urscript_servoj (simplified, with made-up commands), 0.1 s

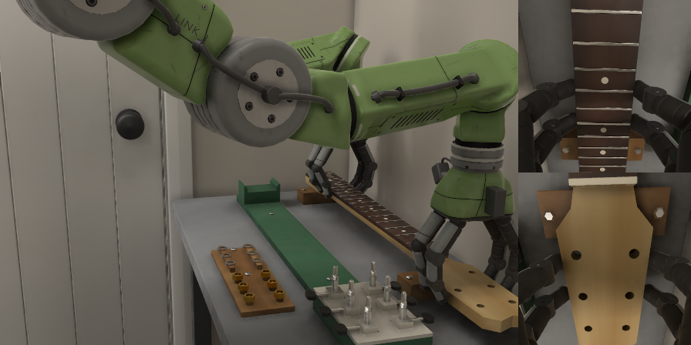R joints -15 20 24 52 141 117 154, 573 -66 899, 0 0 -100, 100 2 0, 73, tips 18 -43 147, 18 46 147, -18 44 147, -18 -42 147. L joints 18 25 11 63 137 124 120, 564 359 908, 0 0 -100, -100 -2 0, 45, tips 19 30 146, 18 -31 146, -18 -32 146, -18 31 146. Torso joints 827. Base. Camera 159 -706 1222, 22 94 -24, 97 -23 0
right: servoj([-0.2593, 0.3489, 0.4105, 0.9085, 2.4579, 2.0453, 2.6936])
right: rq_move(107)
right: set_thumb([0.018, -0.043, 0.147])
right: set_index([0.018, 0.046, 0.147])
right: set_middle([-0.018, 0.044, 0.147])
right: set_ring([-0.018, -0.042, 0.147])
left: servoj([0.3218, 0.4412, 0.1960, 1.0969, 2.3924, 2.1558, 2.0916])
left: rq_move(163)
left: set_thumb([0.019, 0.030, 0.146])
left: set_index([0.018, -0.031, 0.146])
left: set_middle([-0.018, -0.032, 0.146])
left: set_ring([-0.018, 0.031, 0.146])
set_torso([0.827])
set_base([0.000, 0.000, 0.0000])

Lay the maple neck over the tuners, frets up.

right: rq_move(146)
right: set_thumb([0.018, -0.013, 0.140])
right: set_index([0.018, 0.001, 0.135])
right: set_middle([-0.018, -0.002, 0.133])
right: set_ring([-0.018, 0.001, 0.133])
left: servoj([0.3216, 0.4399, 0.1975, 1.0987, 2.3908, 2.1577, 2.0903])
left: rq_move(194)
left: set_thumb([0.019, 0.003, 0.135])
left: set_index([0.018, 0.009, 0.129])
left: set_middle([-0.018, 0.009, 0.129])
left: set_ring([-0.018, -0.009, 0.129])
set_base([0.000, 0.000, 0.0002])
